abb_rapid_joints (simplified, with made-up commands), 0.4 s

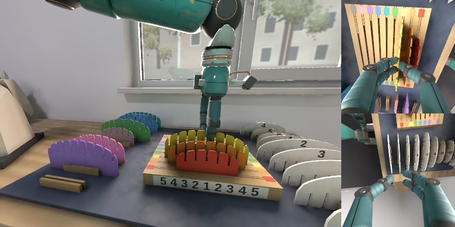R joints 123 100 -75 124 113 -95 52, 398 -304 264, 7 1 -100, 100 1 7, 19, tips 0 -19 145, 12 18 147, -12 18 147. L joints 124 38 -91 97 -83 77 -92, 479 -15 115, 7 2 -100, -99 -7 -7, 0, tips 0 8 145, 12 -7 147, -12 -8 146. Torso joints 399. Base. Head 12 12. Camera 189 19 219, 96 20 -21, 21 -98 0
T_ROB_R: MoveAbsJ [123.2,100.5,-74.6,123.9,112.6,-94.7,52.3], v10, fine, tool0;
T_ROB_R: g_MoveTo 19.1;
T_ROB_R: Set_thumb [0.0,-18.6,145.4];
T_ROB_R: Set_index [11.5,17.6,146.8];
T_ROB_R: Set_middle [-11.5,17.6,146.8];
T_ROB_L: MoveAbsJ [124.1,38.0,-90.7,96.7,-82.5,77.0,-92.1], v10, fine, tool0;
T_ROB_L: g_MoveTo 0.0;
T_ROB_L: Set_thumb [0.0,8.3,144.9];
T_ROB_L: Set_index [11.5,-7.0,146.5];
T_ROB_L: Set_middle [-11.5,-7.7,146.2];
Set_torso [398.6];
Set_base [0.0,0.0,0.0];
Set_head [11.8,11.9];

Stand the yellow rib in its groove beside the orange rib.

T_ROB_R: MoveAbsJ [123.2,100.5,-74.6,123.9,112.6,-94.7,52.2], v10, fine, tool0;
T_ROB_R: g_MoveTo 19.6;
T_ROB_R: Set_thumb [0.0,-18.9,146.2];
T_ROB_R: Set_index [11.5,18.0,146.9];
T_ROB_R: Set_middle [-11.5,18.0,146.9];
T_ROB_L: MoveAbsJ [123.1,39.1,-90.6,97.8,-83.3,75.5,-91.9], v20, fine, tool0;
T_ROB_L: Set_thumb [0.0,0.4,141.4];
T_ROB_L: Set_index [11.5,-0.4,144.0];
T_ROB_L: Set_middle [-11.5,-3.0,144.2];
